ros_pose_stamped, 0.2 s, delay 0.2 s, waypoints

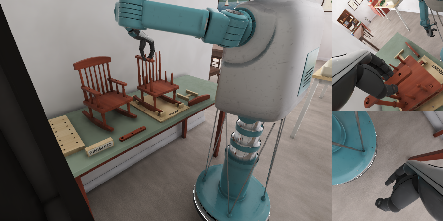R 36 -299 458, -66 -6 -75, 74 7 -67, 24, tips 15 19 124, 16 74 126, 6 43 74. L 515 228 1045, 3 -1 -100, -2 100 -1, 18, tips 15 -28 124, 23 -61 125, 7 -61 125. Base. Camera -255 811 1260, 64 -60 -49, -68 -73 0
right_pose: {position: {x: 0.0358, y: -0.2987, z: 0.4577}, orientation: {x: -0.631, y: -0.689, z: 0.263, w: 0.241}}
right_gripper: {position: 0.0244}
right_thumb: {thumb_x: 0.0152, thumb_y: 0.0194, thumb_z: 0.1242}
right_index: {index_x: 0.0156, index_y: 0.0741, index_z: 0.1257}
right_middle: {middle_x: 0.0063, middle_y: 0.0435, middle_z: 0.0745}
left_pose: {position: {x: 0.5152, y: 0.2284, z: 1.0453}, orientation: {x: -0.009, y: 1.000, z: -0.007, w: 0.015}}
left_gripper: {position: 0.0184}
left_thumb: {thumb_x: 0.0147, thumb_y: -0.0276, thumb_z: 0.1244}
left_index: {index_x: 0.0233, index_y: -0.0609, index_z: 0.1252}
left_middle: {middle_x: 0.0068, middle_y: -0.0613, middle_z: 0.1251}
base: {forward: 0.0000, left: 0.0000, turn_left: 0.000}

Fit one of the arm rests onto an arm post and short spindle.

right_pose: {position: {x: 0.0357, y: -0.2989, z: 0.4580}, orientation: {x: -0.631, y: -0.689, z: 0.263, w: 0.241}}
right_gripper: {position: 0.0245}
right_thumb: {thumb_x: 0.0150, thumb_y: 0.0190, thumb_z: 0.1250}
right_index: {index_x: 0.0155, index_y: 0.0743, index_z: 0.1257}
right_middle: {middle_x: 0.0063, middle_y: 0.0435, middle_z: 0.0750}
left_pose: {position: {x: 0.5137, y: 0.2298, z: 1.0333}, orientation: {x: -0.010, y: 1.000, z: -0.007, w: 0.015}}
left_gripper: {position: 0.0037}
left_thumb: {thumb_x: 0.0170, thumb_y: -0.0505, thumb_z: 0.1169}
left_index: {index_x: 0.0218, index_y: -0.0511, index_z: 0.1217}
left_middle: {middle_x: 0.0055, middle_y: -0.0506, middle_z: 0.1203}
base: {forward: 0.0003, left: 0.0004, turn_left: 0.000}
